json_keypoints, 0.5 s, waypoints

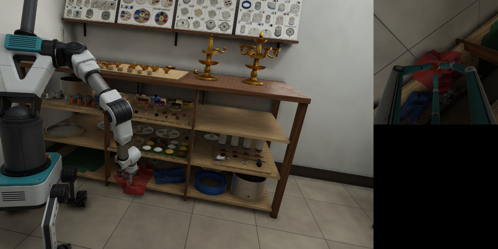R 262 -463 151, 53 7 -85, 84 10 53, 29, tips 0 -21 199, 18 10 199, -18 11 199. Base. Camera -1095 -475 1016, 92 -23 -33, -21 -97 10
{"arm": {"points": [199.1, -470.5, 252.7, 241.5, -465.2, 137.9, 282.8, -460.1, 164.0], "thumb": [0.0, -21.2, 199.1], "index": [17.8, 10.1, 199.3], "middle": [-18.4, 10.5, 199.2]}, "base": [0.0, 0.0, 0.000]}

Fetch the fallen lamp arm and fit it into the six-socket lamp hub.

{"arm": {"points": [312.3, -472.6, 196.9, 339.8, -470.9, 77.6, 384.2, -467.8, 97.9], "thumb": [0.0, -21.1, 199.0], "index": [18.1, 10.3, 199.4], "middle": [-17.9, 11.3, 200.0]}, "base": [0.0, 0.1, 0.000]}
